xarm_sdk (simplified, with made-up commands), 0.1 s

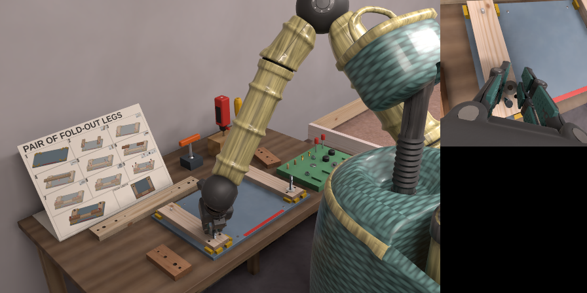R 547 134 60, 56 -19 -81, -31 -95 0, 24. Camera -418 644 862, 77 -44 -46, -52 -85 -5
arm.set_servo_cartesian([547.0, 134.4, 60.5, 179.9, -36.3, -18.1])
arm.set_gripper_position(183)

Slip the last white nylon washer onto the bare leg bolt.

arm.set_servo_cartesian([547.5, 134.1, 62.3, 179.8, -36.3, -18.1])
arm.set_gripper_position(139)
